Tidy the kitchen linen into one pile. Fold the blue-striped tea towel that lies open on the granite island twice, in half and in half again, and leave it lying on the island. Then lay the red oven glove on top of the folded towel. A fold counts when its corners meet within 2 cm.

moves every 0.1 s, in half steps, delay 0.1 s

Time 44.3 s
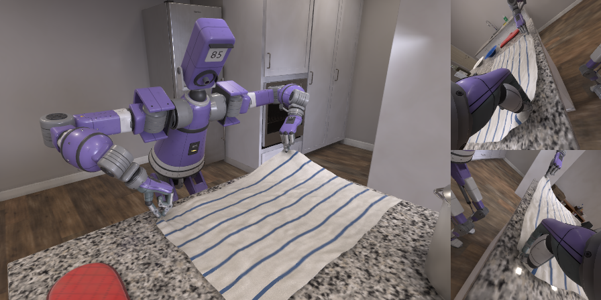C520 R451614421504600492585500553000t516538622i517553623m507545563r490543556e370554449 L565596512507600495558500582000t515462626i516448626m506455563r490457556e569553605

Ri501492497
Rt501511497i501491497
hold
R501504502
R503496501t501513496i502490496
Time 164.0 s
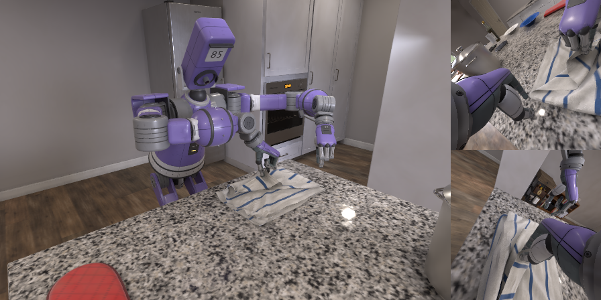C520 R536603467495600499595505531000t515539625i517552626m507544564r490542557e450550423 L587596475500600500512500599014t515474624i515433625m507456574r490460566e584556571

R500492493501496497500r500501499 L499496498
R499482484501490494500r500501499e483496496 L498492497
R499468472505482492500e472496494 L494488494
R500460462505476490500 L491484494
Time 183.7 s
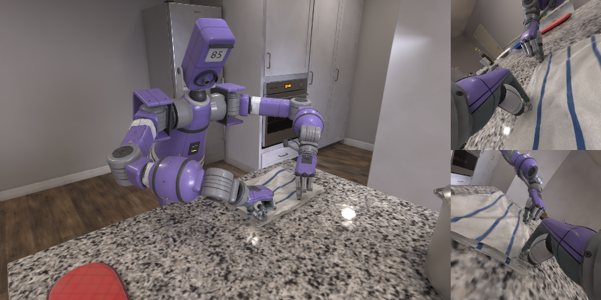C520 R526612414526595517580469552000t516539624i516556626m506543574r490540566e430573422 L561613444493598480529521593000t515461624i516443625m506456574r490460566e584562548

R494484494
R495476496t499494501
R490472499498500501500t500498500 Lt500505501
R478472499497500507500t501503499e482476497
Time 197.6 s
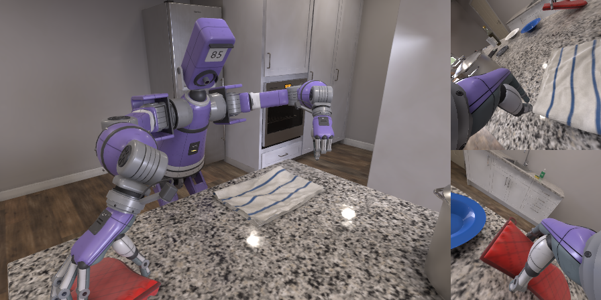C520 R452589334507599492429499430096t516484620i520598626m504599626r488619614e428547421 L580586467500600500512500599000t515463624i516443625m506456574r490460566e585548563

R512428546514492510500
R511442536510494508500t500506502i500497501
R509462525506496506500t500506502i500495501m500499499
R504480514
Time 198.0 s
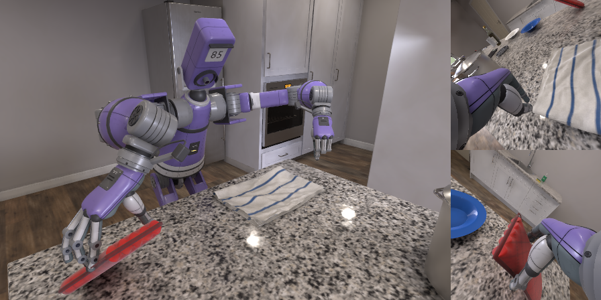C520 R454575342501600498432500426096t515486621i521598627m504596627r488619614e427542422 L580586467500600500512500599000t515463624i516443625m506456574r490460566e585548563

Rt500506501i500494500m500499499
R500498500t500507502i500493500m500498500
Rt500507502
R500498500
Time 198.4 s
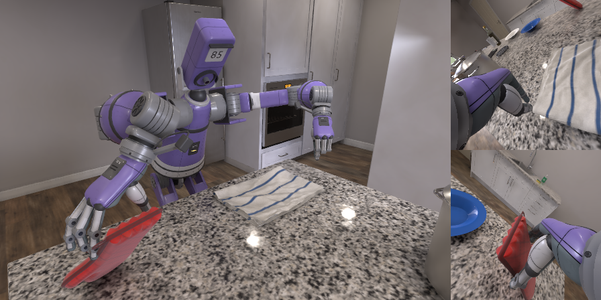C520 R454574343500600500433500426094t515487622i521597626m504595625r488619614e427541422 L580586467500600500512500599000t515463624i516443625m506456574r490460566e585548563

R497488507503498501500t500508502m500498500
R492476514504496502500
R486460523502494503500
R483450529502494503500
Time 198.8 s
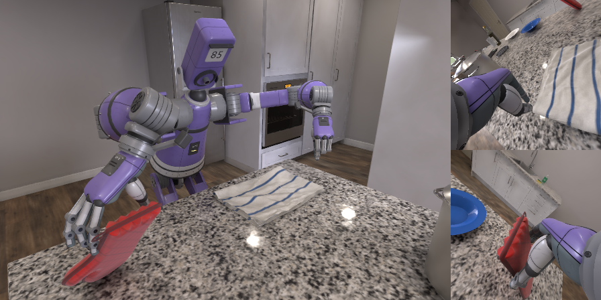C520 R454571345499600501434500425092t515488622i521597626m505594625r488619614e424539422 L580586467500600500512500599000t515463624i516443625m506456574r490460566e585548563

R485444533502492503500t500507502i500492501
R491446534505488504500t500512504i500486501m500494500e478472509
R501446539503480505500e472470512
R512444546503472505500e472474512
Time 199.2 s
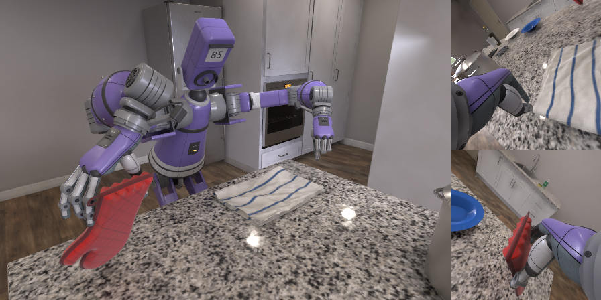C520 R451560352497600503440500420090t515488623i522596626m505590626r488619614e418534425 L580586467500600500512500599000t515463624i516443625m506456574r490460566e585548563

R526448552503466505500 L501500502
R533452553504464502500
R541464555504462502500 L507500503
R545472557502462503500i498488500 L508498505
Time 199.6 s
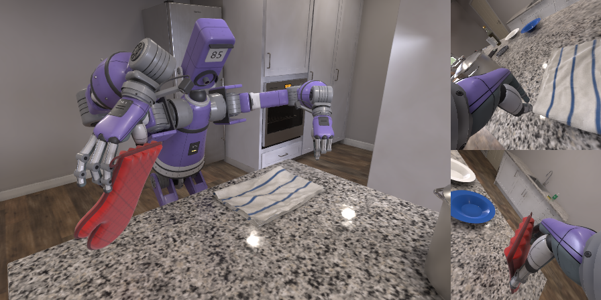C520 R456549363493600503461500408088t515489623i522596626m504589626r488619614e414531426 L581586467500600500513500599000t515463624i516443625m506456574r490460566e585548564

R549484559501462502500 L511498507
R551490560500462500500 L514496508
R551496560503464501500 L516496507
R553498559503462501500t500509501i500495500m500497499r500499500e495494503 L517496508
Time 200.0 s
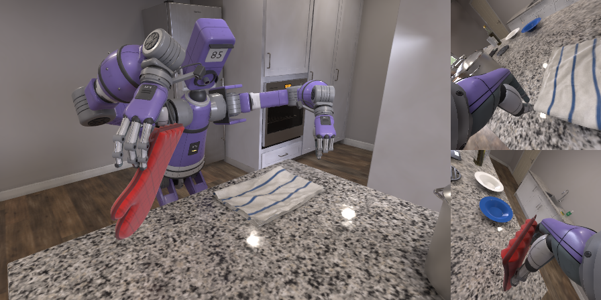C520 R466546375491600500487499401073t516498626i520586626m504587626r488619614e412532427 L583586468500600500512500599000t515463624i516443625m506456574r490460566e585549565

R553500559502462499500t500507500 L517498508
R544498548500468500500t499495498i501496500m500496500r500496503 L514496508
R523500526t499494498i501495500m500495501r500497503
Rt499496498i500495500r500497503
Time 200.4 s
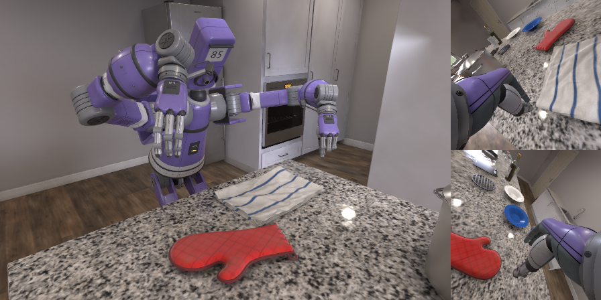C520 R476546385491600498511499401066t515502626i521581626m504583625r488616616e411531427 L586585470500600500513500599000t515463624i516443625m506456574r490460566e584549566

Rt500501499i500495500m500495500r500496503 L499500498
R500500500500500500500t500503500i500495500m500495500r500495503 L500500500
Rt500505500i500495500m500495500r500494503
Rt500505500i500494500m500495500r500494503
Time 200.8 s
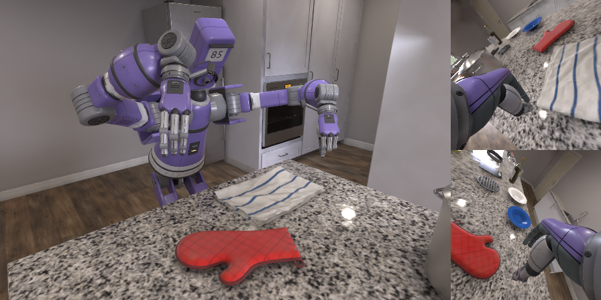C520 R476546385491600499512500401059t515502624i521575626m504577625r488611619e412531427 L586585470500600500513500599000t515463624i516443625m506456574r490460566e584549566

Rt500504500i500494500m500495500r500495502
Rt500504500i500494500m500495500r500495501
Rt500505500i500494500m500495500r500495500
Ri500494500m499495500r500496500
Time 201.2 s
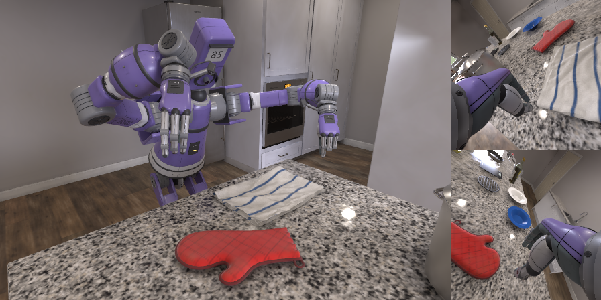C520 R476546385491600499512500401047t515507624i521568626m505571626r488604622e412531427 L586585470500600500512500599000t515463624i516443625m506456574r490460566e584549566

Rt500505500i500494500m499495500r500496500
Rt500505500i500494500m500495500r500495500
Rt500505500i500494500m500494500
Rt500505500i500494500m500494500r500495500
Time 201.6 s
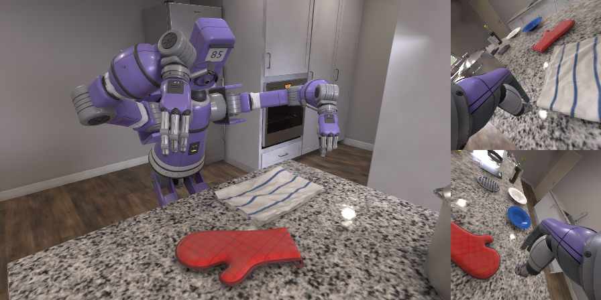C520 R476546385491600499512500401034t515513624i521560626m504565626r488598622e412531427 L586585470500600500512500599000t515463624i516443625m506456574r490460566e584549566

Rt500505500i500494500m500494500r500495500
Rt500505500i500494500m500494500r500495500
Rt500505500i500495500m500494500r499495500
Rt500505500m500494500r499495500
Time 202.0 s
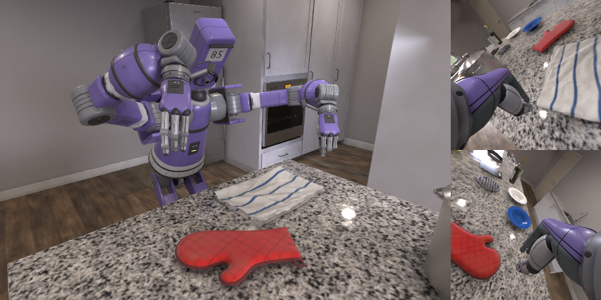C520 R476546385491600499512500401021t515519624i521553626m504557626r488592622e412531427 L586585470500600500512500599000t515463624i516443625m506456574r490460566e584549566

Rt500505500m500494499r500495500
Rt500505500r500495500
Rt500506500m500498500r500495500
Rt500506500r500495500
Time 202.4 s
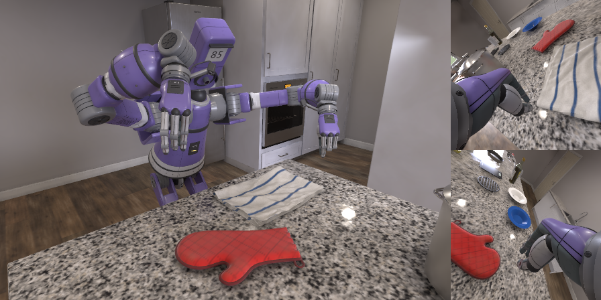C520 R476546385491600499512500401011t515525625i521551626m504551625r487586622e412531427 L586585470500600500512500599000t515463624i516443625m506456574r490460566e584549566

Rt500506500r500495500
Rt500506500r500495500
Rt500505500r500495500 Lt500501500i500498500
Rt500505500r500495500 Lt500514503i499488502m499498507r500500503
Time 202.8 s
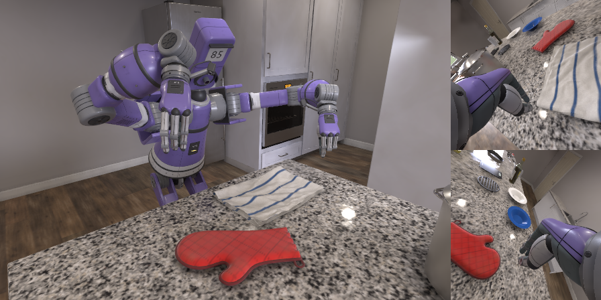C520 R476546385491600499512500401004t515532625i521551626m504550626r487580622e412531427 L586585470500600500512500599000t515463624i516443625m506456574r490460566e584549566

Rt500505500r500495500 Lt499536501i497456497m498480530r499496521
Rt500505500r500495500 Lt499552494i501438487m497443540r497462547
Rt500505500r500495500 Lt499552485i504446483m498420524r496424540
Rt500505500r500495500 Lt499538483i503468484m500438505r498421517
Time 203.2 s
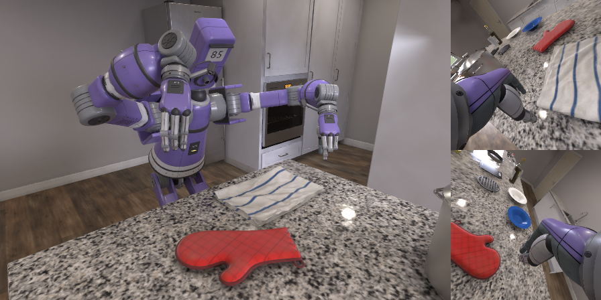C520 R476546385491600499512500401000t515538625i521551626m504550626r487574622e412531427 L586585470500600500512500599083t514505624i515392620m504421614r488443605e584549566

Rt500502499i500498499r500493500 Lt500522486i505488491r501449494
Rt500505498i500496498m500499499r500489500 Lt501510492i503494495m501488494
Rt501508497i499495498m500498499r500486500 Lm500494497r501490494
Rt501512496i499493497m500497498r500488500 L499500498t501502498
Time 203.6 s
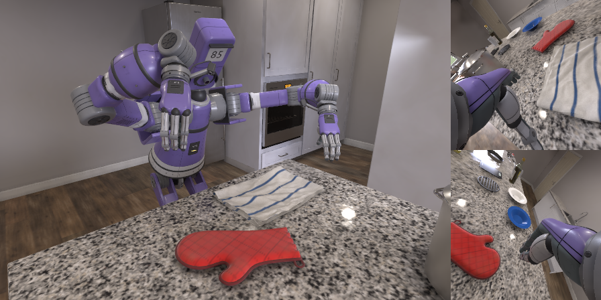C520 R476546385491600499512500401000t515540624i521550625m504550625r487563622e412531427 L586585470500600500512500599096t515535608i520371607m504372609r488375608e584549566

R500506500t501495502i500509502m500513503r499504503 L494500490
R502512499501500497500t499461502i502540501m498546501r498543500 L485498476501498502500
R505524497t501428488i502568489m500574488r498567487 L474496455499496503500
R507534496501502494500t498434483i500566479m501564481r500560480 L463494436499494503500
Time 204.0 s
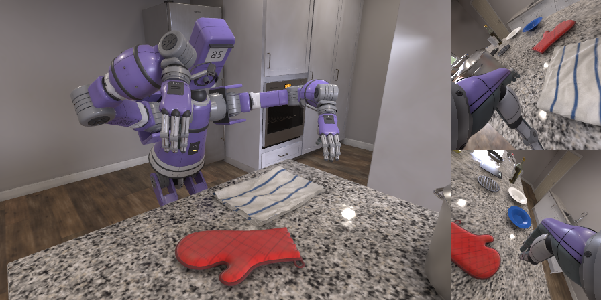C520 R476547385492600499512500401041t515521627i522575628m503579628r485583625e411532427 L584585467499600501512499599096t515536607i521370607m504370608r488370605e585548561

R510542496500502493500t498459481r502533483 L451494422498494504500
R510544496500502493500t499485489i498516489m501513491 L447492415499494506500e493484420
R510546496500502493500t502495495m500504497r501504497 L447492411499494506500e489482418
R510546496502502492500t502498497r501502498 L447494411498492504500e484484413
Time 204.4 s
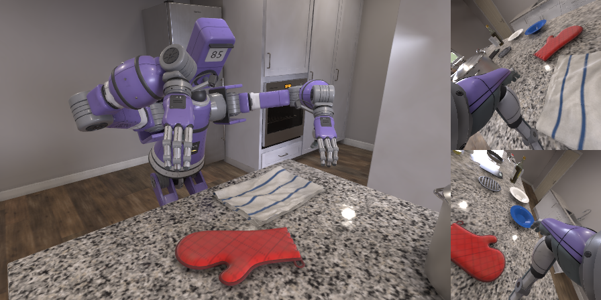C520 R478556385496600499510499401096t514465608i521629607m504630609r487629606e409536426 L575583451496600500507500600096t515536607i521370607m504370608r488370605e583545546

R510548496502502492500 L445498412498492504500e479490414
R511550498500502493500 L447500411499494506500e474492417
R510548496500502493500 L448504412499494506500
R510548496501500494500 L450510420498494504500
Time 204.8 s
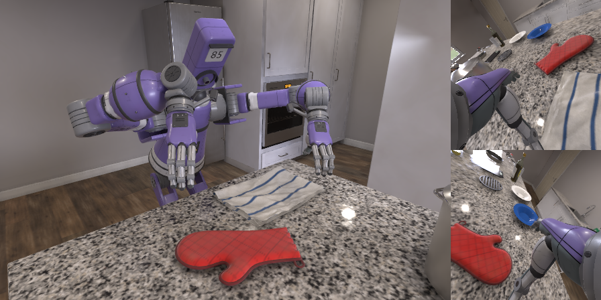C520 R481565384501600499509499400096t515464606i521629607m504631609r488631604e407541426 L563583432492600499503501600096t515536607i521370607m504370608r488370605e578544528

R510548496501502494500 L452512424498494504500
R511546498501502494500 L455512427498494504500
R511546498500502493500 L456516429498494504500e460506435
R510546496500502493500 L458520432498496504500e458506439
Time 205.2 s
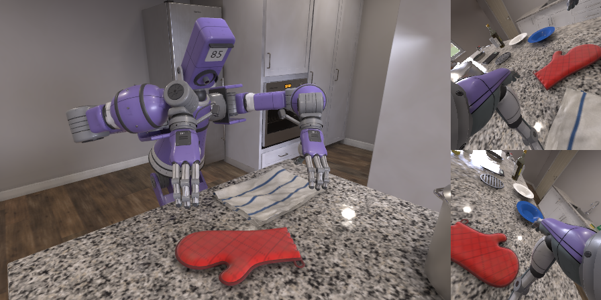C520 R483575384505600500508500400096t515464606i521629607m504631609r488631604e406545425 L553585416489599498498502600096t515536607i521370607m504370608r488370605e570545513

R509546499 L458522432498496504500e453510440
R509546499500500496500 L458524432498496504500e449516440
R509550499501500494500 L458526432498496504500e442518437
R508548497501502494500 L458526432498496504500
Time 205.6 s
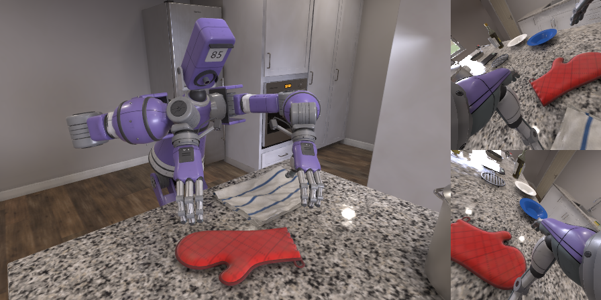C520 R485585383509600500507500400096t515464606i521629607m504631609r488631604e405549425 L545590402486599497495502600096t515536607i521370607m504370608r488370605e559548500

R508548497501502494500 L459526434498494504500
R511546498500502496500 L460526435
R508538497500502496500e502506499 L465520444498496501500
R504528500 L476516461498496501500
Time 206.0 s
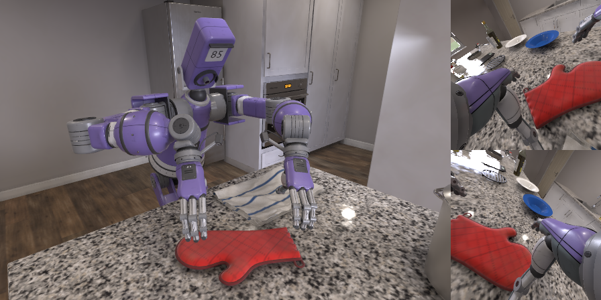C520 R487595383512599501505500400096t515464606i521629607m504631609r488631604e405552425 L536595389484599496492503600096t515536607i521370607m504370608r488370605e542552488

R503514501501500497500 L487508480498498501500
hold
L501500497
hold
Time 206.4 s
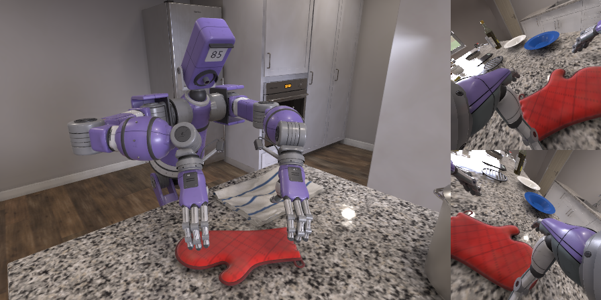C520 R488597383514599501505500400096t515464606i521629607m504631609r488631604e405552425 L533597385483598495491503600096t515536607i521370607m504370608r488370605e537553486

hold
R499510498 L496510500
R499524498 L490524499
R497536499 L487536498
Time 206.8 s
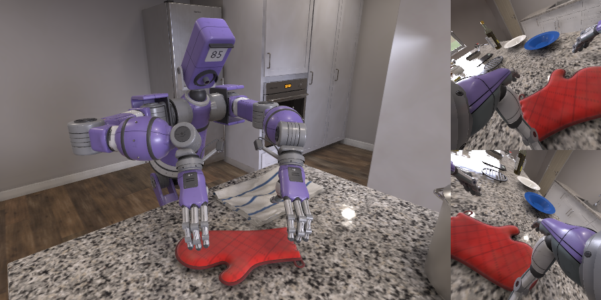C520 R488599383514599501505500400096t515464606i521629607m504631609r488631604e405553425 L533598385483598495491503600096t515536607i521370607m504370608r488370605e537554486

R498542501 L485542498
R500540500 L487540498
R500536500 L490536499
R500530500 L496528500
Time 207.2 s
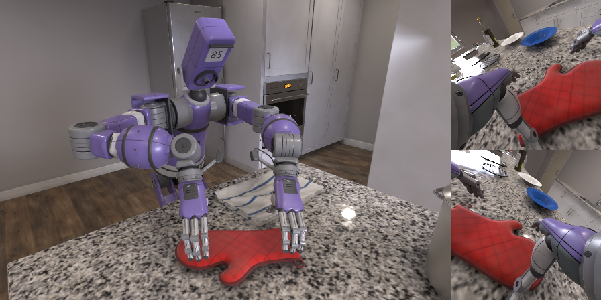C520 R487607382514599501505500400096t515464606i521629607m504631609r488631604e405556425 L530606385483598495491503600096t515536607i521370607m504370608r488370605e537559485

R498530501 L498528501
R500526500 L500526500
R500524500 L500524500
R502514499 L500516500
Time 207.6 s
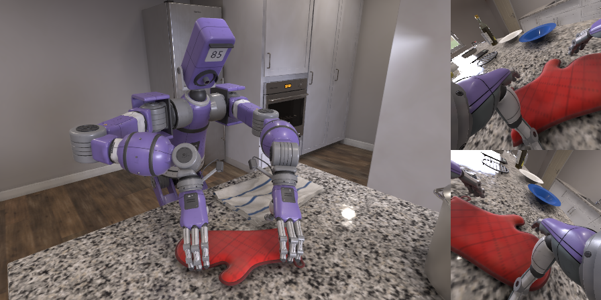C520 R487612383514599501505500400096t515464606i521629607m504631609r488631604e405558425 L530612385483598495491503600096t515536607i521370607m504370608r488370605e536562485

R500506500
hold
Rt500503503i500497503m500496503r500497503 Lt500497502i501503503m500503502r500502502
Rt500504505i500495504m500494504r500495504 Lt500495505i501505505m500505505r500505504
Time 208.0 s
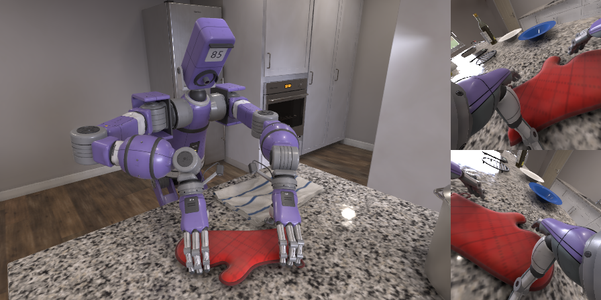C520 R487614383514599501505500400096t515464606i521629607m504630609r488631604e405558425 L530613385483598495491503600096t515536607i521370607m504370608r488370605e536562485

Ri500495505m500494505r500495504 Li500505504r500505504
Rt500503503i500495504m500495504r500495504 Li500506505m500505504r500505504
Rt500503502i500495504m500495504r500496504 Lt500497502i500506504m500506504r500504504
Rt500503503i500494505m500495504r500496504 Lt500497502i500505504m500505504r500504504
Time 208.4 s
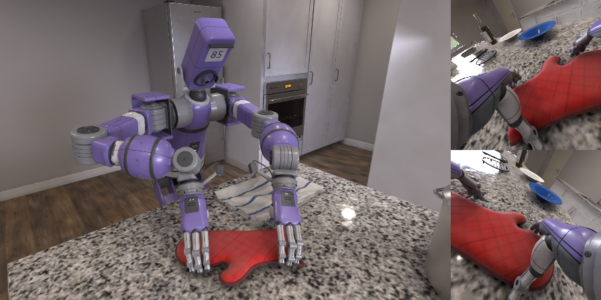C520 R487614383514599501505500400096t515468611i521623613m504623614r488624610e405558425 L530613385483598495491503600096t515531612i521377613m504376614r488376610e536562485

Rt500503502i501494504m500495504r500495504 Lt500497502i500505504m500505504r500505504
Rt500503502i501493504m500495503r500494504 Lt500497502i500504504m500505504r500506504
Rt500503501i500497501m500495503r500494504 Lt500497502i500506504m500505504r499506504
Rt500503501m500495503r500495503 Lt500497502i500507504m500505503r499506504
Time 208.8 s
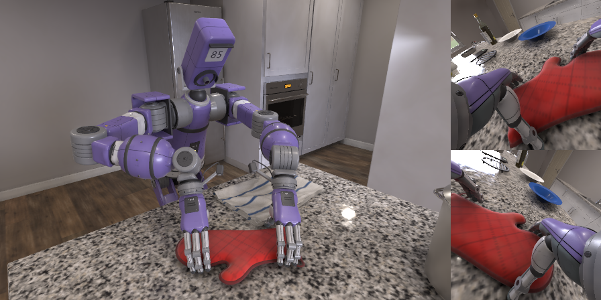C520 R487614383514599501505500400096t515472614i521616618m504617619r488618615e405558425 L530613385483598495491503600096t515527614i521382618m504383619r488381614e536562485

Rt500503502m500496503r500495503 Lt500497502i500508504m500506503r499505503
Rt500504503i500502499m500496503r500495503 Lt499500500i500506503m500506503r500506503
Rt500504503m500500499r500496503 Lt500502499i500505503m500505503r500506503
R500500500t500502501i500499500m500498500 Li500504502m500505502r500505503
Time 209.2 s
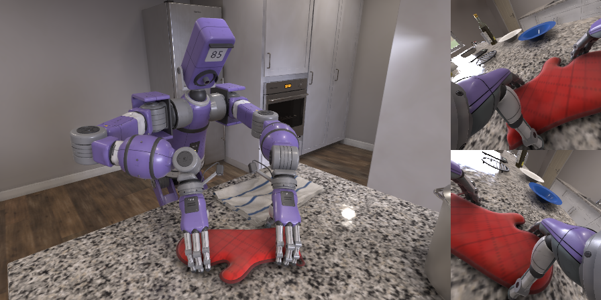C520 R487614383514599501505500400096t515476617i521617617m504614622r488612619e405558425 L530613385483598495491503600096t515525616i521391622m504390623r488387618e536562485

Rt500505501i500496501m500497500 Li500505502m500505502r500504503
Rt500506502i500495502m500495501r500498500 Li500501500m500505501r500505502
Li500499500r500506501
Rt501505502i500496502m499494502r500496501 Lm500505500r499506500
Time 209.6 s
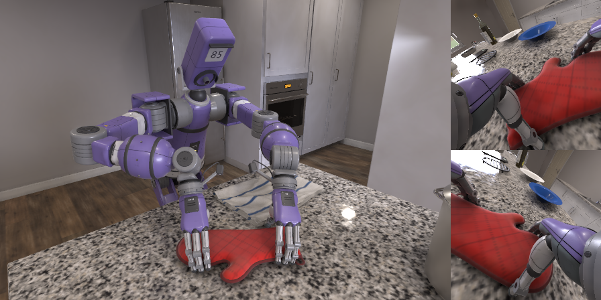C520 R487614383514599501505500400096t515479618i521615618m504613621r488611619e405558425 L530613385483598495491503600096t515527615i521394624m504396625r488393621e536562485

Ri500497502r500498501 Lt500497501m500501500r499505500
Lt500493503i500503501m500501501
Lt500491504i500505502m500502501
Rt501503501r499497501 Lr500503501
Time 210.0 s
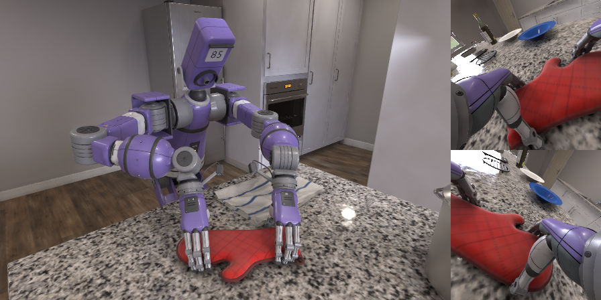C520 R487614383514599501506500400096t515481618i521613619m504612622r488610620e405558425 L530613385483598495491503600096t515523617i521394624m504396626r487397621e536562485

Rt501504502i500496502m500494502 Lt500494502i500504501m500504500
Lt500496502i500505501r500504501
Rt501504502 Li500504501
Rt500505502i500497502m500495502 Lt500497501
Ri500496502m500494502 Lt500495501i500503501m500504500
Rt501505501
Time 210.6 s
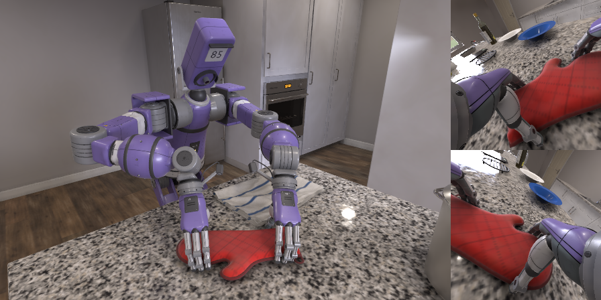C520 R487613383514599501505500400096t515483620i521610621m504609624r487608621e405558425 L530613385483598496491503600096t515519618i521397625m504399626r487400622e536562485

Rt501506502i500495502m499494502 Li500503501
Lt500497502i500503501m500504500
Li500503501r500502500
Rm500494501 Lr500502500
Lr500502500
Lr500502500
hold
Rt500505502i500496502m500494502 Lm500501500r500502500
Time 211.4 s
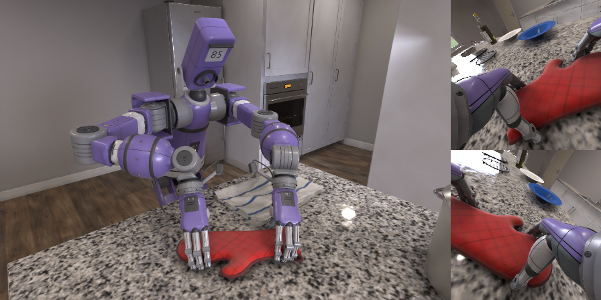C520 R487613382514599501505500400096t515485622i521607623m504605625r487608621e405558425 L530613385483598496491503600096t515518619i521400626m504402625r487403622e536562485

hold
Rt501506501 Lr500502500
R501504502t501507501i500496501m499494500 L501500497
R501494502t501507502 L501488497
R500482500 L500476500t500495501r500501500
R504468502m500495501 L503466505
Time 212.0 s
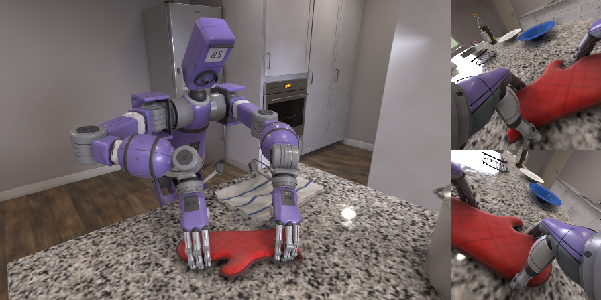C520 R487612382514599501505500400096t516486622i521605623m503604625r487608621e405558425 L530611385483598495491503600096t515516620i521401626m504402625r487403622e537561486

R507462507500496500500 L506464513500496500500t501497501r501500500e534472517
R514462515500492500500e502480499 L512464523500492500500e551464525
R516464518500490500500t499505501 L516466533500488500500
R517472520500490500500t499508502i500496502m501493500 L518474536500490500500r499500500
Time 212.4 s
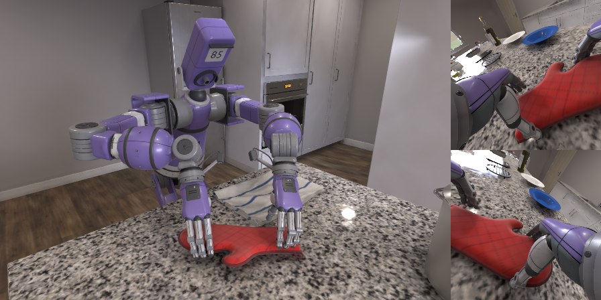C520 R489604385514599502510500400096t516490623i521604624m503601626r487608621e405554425 L532603389484598494486503599096t515513621i521401626m504402625r488403622e546554490

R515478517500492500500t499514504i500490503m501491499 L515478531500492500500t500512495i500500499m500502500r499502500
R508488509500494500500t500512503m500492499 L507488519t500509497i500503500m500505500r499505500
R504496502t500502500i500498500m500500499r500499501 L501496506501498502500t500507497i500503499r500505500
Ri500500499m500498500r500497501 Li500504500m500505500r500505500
